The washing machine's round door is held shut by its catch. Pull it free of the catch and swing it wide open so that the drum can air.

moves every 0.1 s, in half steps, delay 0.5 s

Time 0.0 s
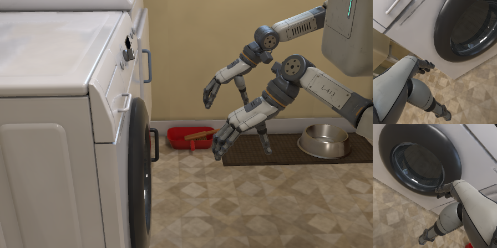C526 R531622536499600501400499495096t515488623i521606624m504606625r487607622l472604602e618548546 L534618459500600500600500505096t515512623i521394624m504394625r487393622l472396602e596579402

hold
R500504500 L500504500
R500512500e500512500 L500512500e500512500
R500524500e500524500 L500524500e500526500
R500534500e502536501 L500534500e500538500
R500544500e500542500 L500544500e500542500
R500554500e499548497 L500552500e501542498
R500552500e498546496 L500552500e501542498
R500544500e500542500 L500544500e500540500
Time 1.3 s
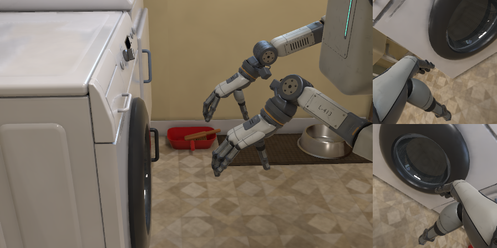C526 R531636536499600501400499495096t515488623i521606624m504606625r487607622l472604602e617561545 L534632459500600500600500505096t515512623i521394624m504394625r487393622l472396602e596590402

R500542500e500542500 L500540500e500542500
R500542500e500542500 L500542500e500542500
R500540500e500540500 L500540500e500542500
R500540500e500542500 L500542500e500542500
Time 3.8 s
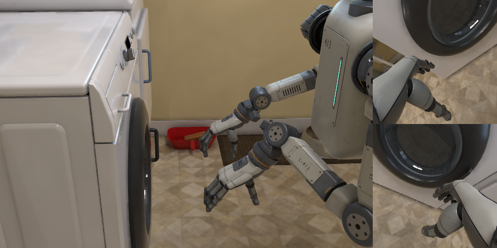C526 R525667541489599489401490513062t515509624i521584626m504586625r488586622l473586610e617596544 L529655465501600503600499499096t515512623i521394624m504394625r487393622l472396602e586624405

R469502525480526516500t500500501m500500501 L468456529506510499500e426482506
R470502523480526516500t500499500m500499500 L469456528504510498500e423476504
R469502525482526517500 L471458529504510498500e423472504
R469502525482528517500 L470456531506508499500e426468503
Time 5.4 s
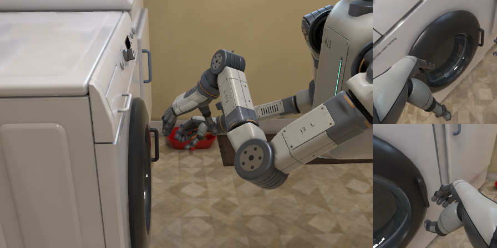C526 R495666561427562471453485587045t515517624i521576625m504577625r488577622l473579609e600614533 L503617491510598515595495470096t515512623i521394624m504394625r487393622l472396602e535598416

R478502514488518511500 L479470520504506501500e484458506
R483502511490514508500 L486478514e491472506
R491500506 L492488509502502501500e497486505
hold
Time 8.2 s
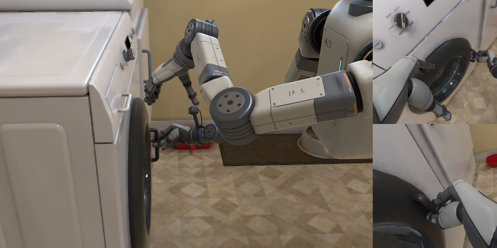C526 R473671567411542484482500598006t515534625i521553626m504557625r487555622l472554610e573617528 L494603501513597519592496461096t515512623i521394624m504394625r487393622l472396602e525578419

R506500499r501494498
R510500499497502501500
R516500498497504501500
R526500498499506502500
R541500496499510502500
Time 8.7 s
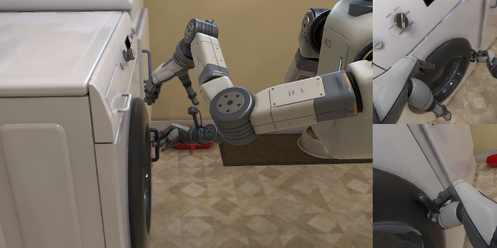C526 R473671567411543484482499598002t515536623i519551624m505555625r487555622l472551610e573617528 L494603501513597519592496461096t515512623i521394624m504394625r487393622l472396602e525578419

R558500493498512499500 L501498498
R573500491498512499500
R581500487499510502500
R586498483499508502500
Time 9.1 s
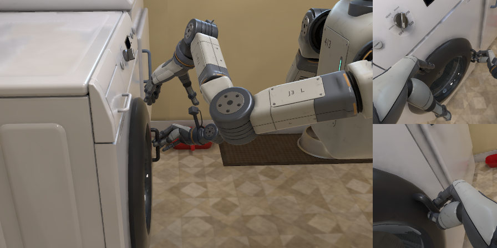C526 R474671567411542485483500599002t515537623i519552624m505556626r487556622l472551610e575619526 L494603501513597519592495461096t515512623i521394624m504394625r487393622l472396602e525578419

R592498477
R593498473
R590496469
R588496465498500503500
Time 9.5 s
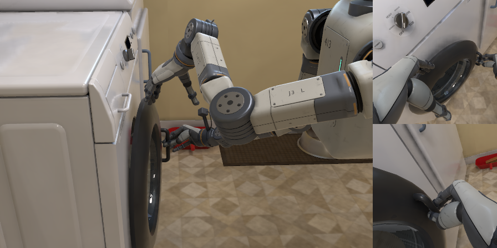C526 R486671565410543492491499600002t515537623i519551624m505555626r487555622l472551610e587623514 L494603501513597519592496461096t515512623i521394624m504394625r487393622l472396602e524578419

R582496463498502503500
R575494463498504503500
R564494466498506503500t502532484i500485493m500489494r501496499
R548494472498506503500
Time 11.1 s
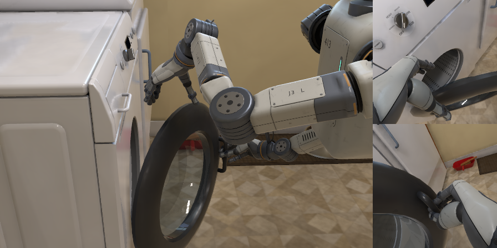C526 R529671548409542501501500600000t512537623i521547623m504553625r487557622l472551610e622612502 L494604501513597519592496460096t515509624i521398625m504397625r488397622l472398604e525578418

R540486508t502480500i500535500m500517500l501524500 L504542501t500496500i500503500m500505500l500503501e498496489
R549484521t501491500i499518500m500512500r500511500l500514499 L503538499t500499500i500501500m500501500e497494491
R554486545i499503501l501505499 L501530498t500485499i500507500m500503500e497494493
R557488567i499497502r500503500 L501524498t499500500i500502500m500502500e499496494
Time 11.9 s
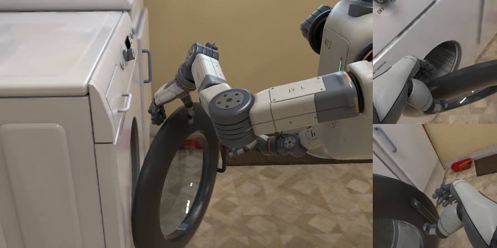C526 R539667552409542501501500600057t515511624i522585624m504580625r487581622l472583610e631605507 L495619501513597519591495460064t515491625i521413626m504413625r488414622l473412609e523576414

R519504554500500500500 L526500483501516498500
R514504540 L534500477501522498500
R507502522 L540500469500526500500
L550500461498530499500
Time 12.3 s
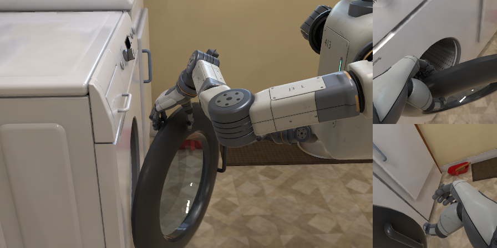C526 R551666569409542500500500600056t515511624i521583626m504582625r488583622l473584609e632598524 L496621500513597518591496458057t515488625i521416626m504416625r488414622l473412609e523577412

L551500452498534499500i500503500r500501500
L550500447500536500500m500502500
R500500500 L545500443500538500500
L540500440498538499500
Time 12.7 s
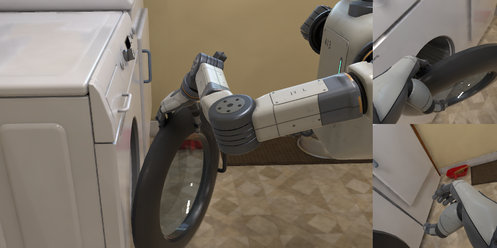C526 R555667580409542499499500600056t515511624i521583626m504582625r488583622l473584609e630596531 L502621496516597517584496446064t515492624i521412626m504413626r488413622l473412609e523577404

L535500437499538497500
L532500435501536498500
L527500434500536500500
L522500431498538499500i500500499
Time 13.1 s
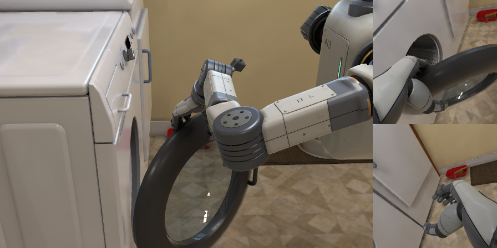C526 R555667580409542500500500600056t515511624i521583626m504582625r488583622l473584609e630596531 L513621485519597512567496426063t515492624i521414626m504414626r488414622l473412609e526577391

L517500427498538499500
L513500427500538500500m499500499
L508500426500538500500i500499500
L502500429498538499500i500500501
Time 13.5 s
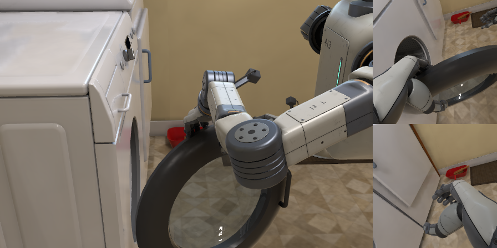C526 R555667580409542500500500600056t515511624i521583626m504582625r488583622l473584609e630596531 L520621471522597506545496411062t515492624i521415626m504415626r488414622l473412609e531576377

L497500433498534499500
L494500441500530500500m501500500l499501500
L491500448500526500500m501500501
L492500458500524500500
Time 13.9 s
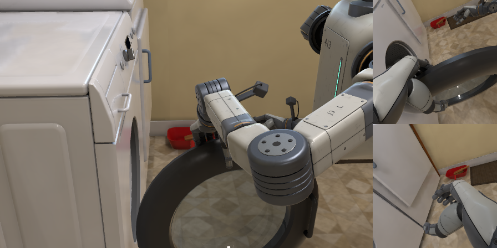C526 R555667580409542500500500600056t515511624i521583626m504582625r488583622l473584609e630596531 L524621455523597500518496402062t515492624i521415625m504415625r488414622l473412609e537574367

L492500468500518500500l500499500
L492500476498512499500
L494502484498508499500
L497500491500506500500
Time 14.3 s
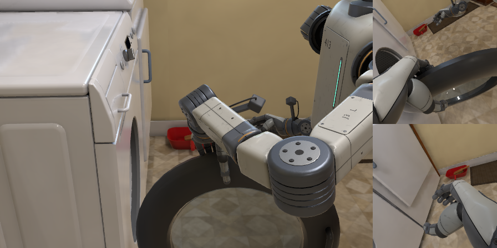C526 R555667580409542500500500600056t515511624i521583626m504582625r488583622l473584609e630596531 L523621441522597494494496400062t515492624i521415626m504415625r488414622l472413609e541573362

hold
hold
hold
L500486500t500505500i500495500m500495500r500495500l501498499
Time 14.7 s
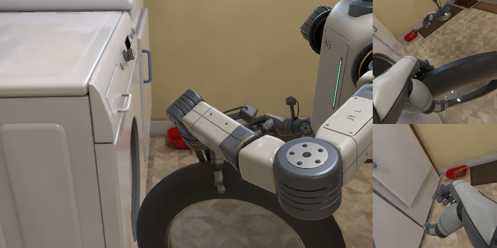C526 R555667580409542500500500600056t515511624i521583626m504582625r488583622l473584609e630596531 L521621434521597491482495402062t515492624i521415626m504415626r488414622l472412609e541573362

L500466500t500516500i500484500m500483500r500484500l500488495
L500442500t500519499i500480499m500480500r500481500l500488495
L500426500t500514498l500489495e491462499
L506418499r500493500
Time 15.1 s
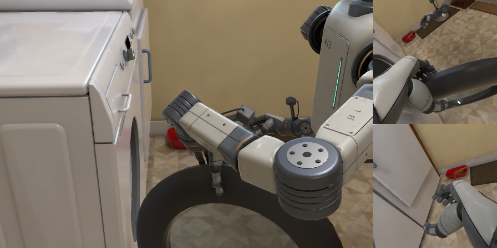C526 R555667580409542500500500600056t515511624i521583626m504582625r488583622l473584609e630596531 L521621434521597491480496402062t515492624i521415626m504415626r488414622l472412609e541573361

L513420494r500498500l500497499
L522436493t500501500l499498499
L527456492
L526474491
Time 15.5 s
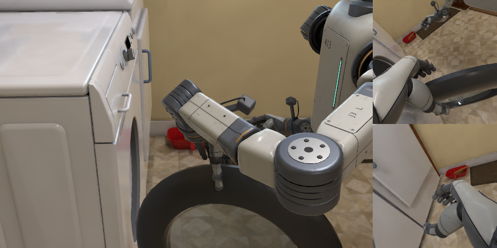C526 R555667580409542500500500600056t515511624i521583626m504582625r488583622l473584609e630596531 L521612434521597491480495402096t515509624i521396625m504397626r487397622l472401605e540568361

L517488492
L509496497
hold
hold
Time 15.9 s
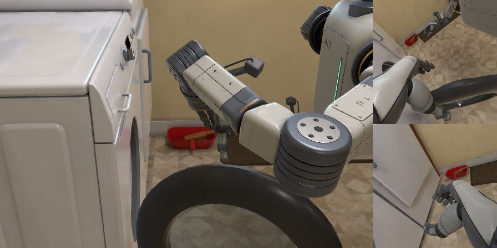C526 R555667580409542500500500600056t515511624i521583626m504582625r488583622l473584609e630596531 L524597432521597491480495402096t515512623i521396625m504394626r487393622l472397603e542562359

hold
L500500500
hold
hold
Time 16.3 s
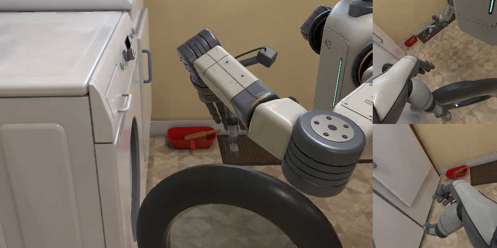C526 R555667580409542500500500600056t515511624i521583626m504582625r488583622l473584609e630596531 L527594431521597491480495402096t515512623i521396625m504394626r487393622l472398604e543562357

hold
hold
hold
hold
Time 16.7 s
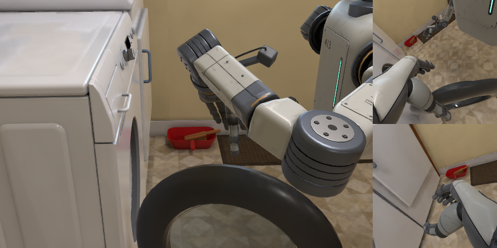C526 R555667580409542500500500600056t515511624i521583626m504582625r488583622l473584609e630596531 L527594431521597491480495402096t515512623i521396625m504394626r487393622l472398604e543562357

hold
hold
hold
hold
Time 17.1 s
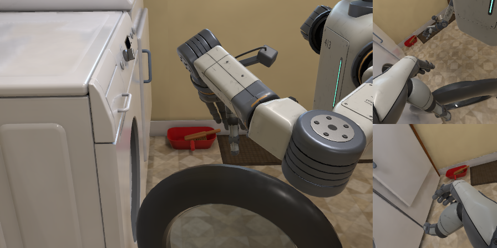C526 R555667580409542500500500600056t515511624i521583626m504582625r488583622l473584609e630596531 L527594431521597491480495402096t515512623i521396625m504394626r487393622l472398604e543562357

done
